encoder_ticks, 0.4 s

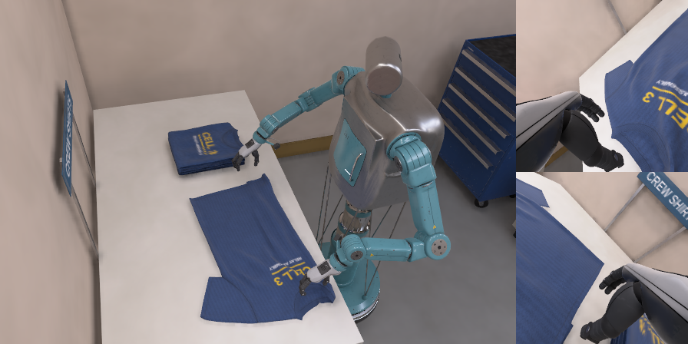R joints 15 43 -31 109 24 -62 32, 454 -262 925, 1 0 -100, 99 12 1, 70, tips 15 4 124, 21 89 126, 4 89 125. L joints -15 35 8 118 25 -63 19, 375 385 925, 2 0 -100, -99 -12 -2, 70, tips 15 -4 124, 21 -89 125, 4 -90 125. Torso joints 436. Base. Camera 825 1092 2258, -21 -68 -70, -96 26 4
2217,2533,1701,3288,2317,1340,2416,70,15,4,124,21,89,126,4,89,125,1873,2450,2140,3391,2334,1332,2261,70,15,-4,124,21,-89,125,4,-90,125,436,0,0,2048

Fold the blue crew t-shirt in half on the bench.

2267,2521,1690,3250,2353,1328,2378,70,15,3,124,21,89,126,4,90,125,1925,2456,2127,3368,2337,1296,2271,71,15,-4,124,21,-90,125,4,-90,125,437,0,0,2048
